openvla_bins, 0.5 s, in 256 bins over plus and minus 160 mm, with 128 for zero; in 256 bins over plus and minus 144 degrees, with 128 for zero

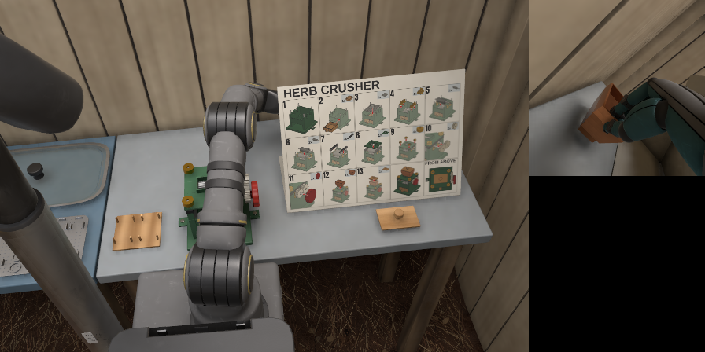R 149 -158 1320, 48 49 72, 83 -51 -21, 0, tips 12 34 104, 17 44 106, 2 44 105. Base. Camera 956, -5 -66 -75

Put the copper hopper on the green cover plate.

122 121 118 128 128 128 0 128 128 128 128 128 128 128 128 128 128 128 128
